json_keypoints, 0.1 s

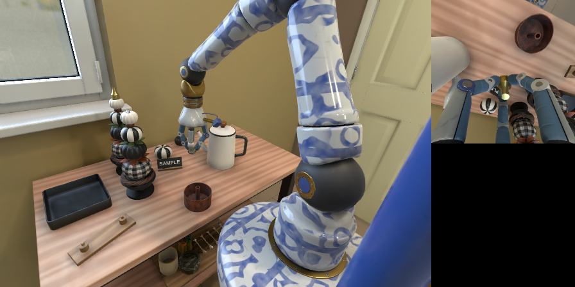R 481 19 904, 1 1 -100, 17 99 1, 17, tips 0 -14 145, 15 9 145, -16 8 145. Base. Camera -50 359 1258, 68 -56 -47, -62 -78 4
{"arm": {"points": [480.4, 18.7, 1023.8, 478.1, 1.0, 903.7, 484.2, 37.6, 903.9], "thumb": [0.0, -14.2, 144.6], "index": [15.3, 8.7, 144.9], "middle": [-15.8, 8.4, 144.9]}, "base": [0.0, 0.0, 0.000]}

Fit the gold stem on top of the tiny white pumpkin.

{"arm": {"points": [484.5, 19.4, 1054.6, 485.2, 9.0, 934.5, 485.2, 31.3, 934.7], "thumb": [0.0, 2.1, 135.4], "index": [-7.3, -4.9, 129.9], "middle": [6.9, -3.0, 130.0]}, "base": [0.0, -0.2, 0.000]}
